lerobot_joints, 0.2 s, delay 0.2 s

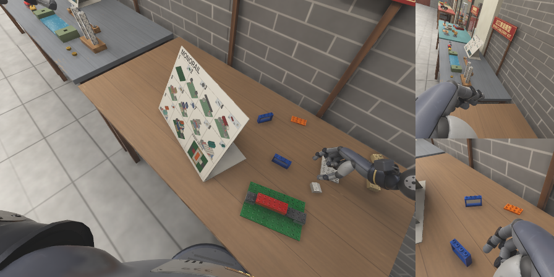R joints -3 46 -3 106 76 -53 11, 470 -265 117, -7 60 -80, 99 11 0, 33, tips 15 14 124, 15 80 125, 6 43 74, -10 40 66, -21 39 59. L joints 13 79 40 139 67 -94 111, 420 368 560, 73 -39 -56, -52 -85 -8, 96, tips 15 12 123, 21 -106 124, 4 -106 125, -13 -107 122, -28 -104 102. Torso joints 781. Base. Head 13 55. Camera 120 16 681, 55 12 -82, 22 -98 0
{"right_j1.pos": -3.3, "right_j2.pos": 46.3, "right_j3.pos": -3.4, "right_j4.pos": 105.5, "right_j5.pos": 76.1, "right_j6.pos": -53.4, "right_j7.pos": 11.0, "right_grip.pos": 35, "right_thumb_x.pos": 15.0, "right_thumb_y.pos": 13.6, "right_thumb_z.pos": 124.1, "right_index_x.pos": 15.2, "right_index_y.pos": 80.3, "right_index_z.pos": 125.1, "right_middle_x.pos": 6.4, "right_middle_y.pos": 43.3, "right_middle_z.pos": 74.1, "right_ring_x.pos": -9.8, "right_ring_y.pos": 40.3, "right_ring_z.pos": 65.8, "right_little_x.pos": -20.9, "right_little_y.pos": 39.5, "right_little_z.pos": 59.3, "left_j1.pos": 13.1, "left_j2.pos": 78.6, "left_j3.pos": 40.4, "left_j4.pos": 139.4, "left_j5.pos": 66.8, "left_j6.pos": -94.2, "left_j7.pos": 110.6, "left_grip.pos": 100, "left_thumb_x.pos": 15.0, "left_thumb_y.pos": 12.0, "left_thumb_z.pos": 123.1, "left_index_x.pos": 21.1, "left_index_y.pos": -105.6, "left_index_z.pos": 124.2, "left_middle_x.pos": 4.0, "left_middle_y.pos": -106.2, "left_middle_z.pos": 125.3, "left_ring_x.pos": -12.6, "left_ring_y.pos": -106.9, "left_ring_z.pos": 121.5, "left_little_x.pos": -28.2, "left_little_y.pos": -104.4, "left_little_z.pos": 102.2, "t1.pos": 780.7, "forward.pos": 0.0, "left.pos": 0.0, "turn_left.pos": 0.0, "pan.pos": 12.6, "tilt.pos": 55.4}

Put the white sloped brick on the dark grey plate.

{"right_j1.pos": -3.8, "right_j2.pos": 44.5, "right_j3.pos": 2.7, "right_j4.pos": 84.3, "right_j5.pos": 100.2, "right_j6.pos": -62.0, "right_j7.pos": -17.8, "right_grip.pos": 35, "right_thumb_x.pos": 14.7, "right_thumb_y.pos": 13.9, "right_thumb_z.pos": 124.1, "right_index_x.pos": 15.0, "right_index_y.pos": 80.1, "right_index_z.pos": 125.1, "right_middle_x.pos": 6.4, "right_middle_y.pos": 43.6, "right_middle_z.pos": 73.4, "right_ring_x.pos": -9.8, "right_ring_y.pos": 41.0, "right_ring_z.pos": 65.8, "right_little_x.pos": -20.7, "right_little_y.pos": 39.5, "right_little_z.pos": 59.4, "left_j1.pos": 13.1, "left_j2.pos": 78.6, "left_j3.pos": 40.4, "left_j4.pos": 139.4, "left_j5.pos": 66.8, "left_j6.pos": -94.3, "left_j7.pos": 110.5, "left_grip.pos": 100, "left_thumb_x.pos": 15.0, "left_thumb_y.pos": 12.0, "left_thumb_z.pos": 123.1, "left_index_x.pos": 21.1, "left_index_y.pos": -105.6, "left_index_z.pos": 124.2, "left_middle_x.pos": 4.0, "left_middle_y.pos": -106.2, "left_middle_z.pos": 125.3, "left_ring_x.pos": -12.6, "left_ring_y.pos": -106.9, "left_ring_z.pos": 121.5, "left_little_x.pos": -28.2, "left_little_y.pos": -104.4, "left_little_z.pos": 102.2, "t1.pos": 780.4, "forward.pos": 0.0, "left.pos": 0.0, "turn_left.pos": 0.0, "pan.pos": 12.6, "tilt.pos": 55.4}
